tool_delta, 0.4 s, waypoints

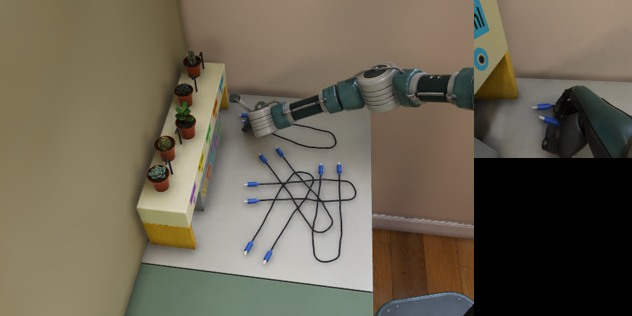R -23 1126 1019, -43 87 24, 50 0 87, 13, tips 17 27 106, 18 67 108, 6 43 74, -10 40 67, -21 39 59. Base. Camera 1134, -4 79 61, 100 5 0

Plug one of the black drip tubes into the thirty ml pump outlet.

R499501502500500500499t500500500i500500500m500500499r500501500l500500500
